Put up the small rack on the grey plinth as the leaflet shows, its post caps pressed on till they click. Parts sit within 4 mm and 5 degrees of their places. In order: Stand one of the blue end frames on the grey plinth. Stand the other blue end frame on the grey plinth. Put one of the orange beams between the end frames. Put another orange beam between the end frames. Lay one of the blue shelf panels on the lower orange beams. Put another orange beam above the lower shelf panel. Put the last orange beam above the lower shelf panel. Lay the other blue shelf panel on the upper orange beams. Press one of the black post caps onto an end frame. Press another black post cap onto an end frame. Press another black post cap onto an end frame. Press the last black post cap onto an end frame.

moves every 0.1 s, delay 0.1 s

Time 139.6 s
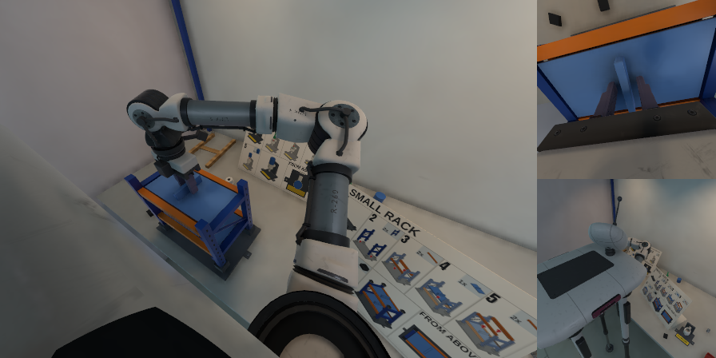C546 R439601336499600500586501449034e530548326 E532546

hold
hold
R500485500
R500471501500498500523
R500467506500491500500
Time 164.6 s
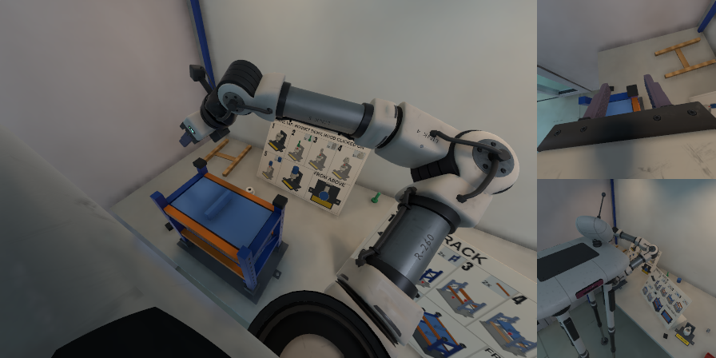C546 R447567352434564539551500586058e570548301 E532546

B467510506
R499499499 B458512508
B451515509
B444517510
B439518510
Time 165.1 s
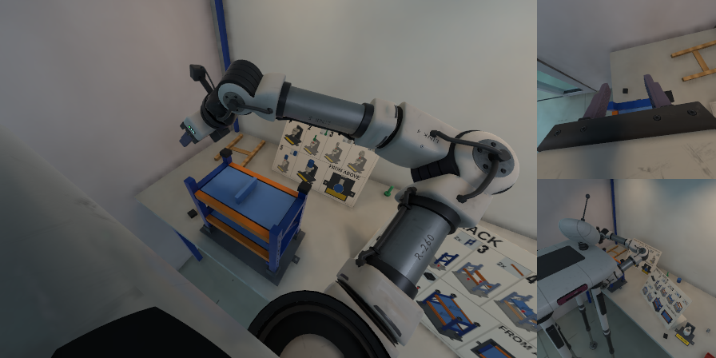C546 R447567352434564539551500586058e570549301 E532546

B435519511
B432520512
B431520513
B432520512
B434519512
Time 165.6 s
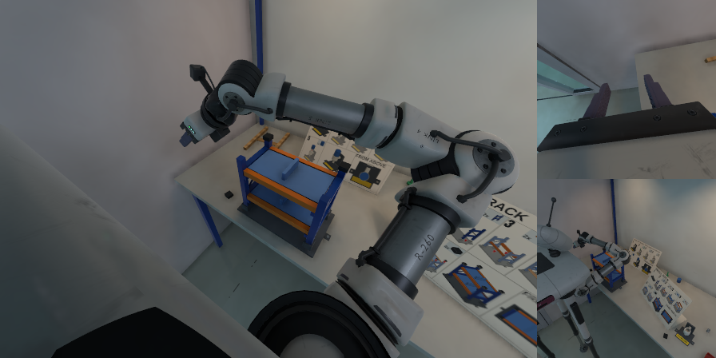C546 R447567352434564539551500586058e571549301 E532546

B437518511
B442517510
B448516509
B455514508
B463511507
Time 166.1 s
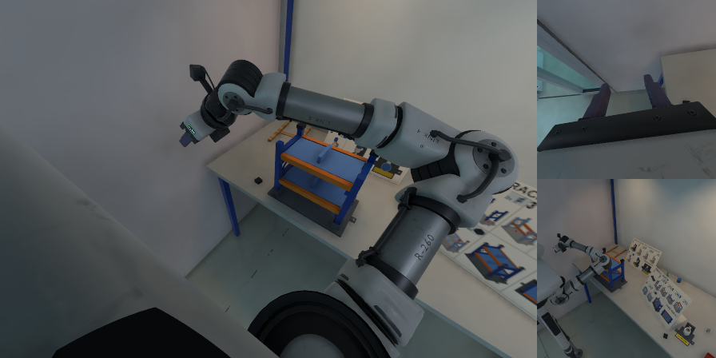C546 R447567352434564539551500586058e571549301 E532546

B472508505
B482505503
B491503501
hold
hold
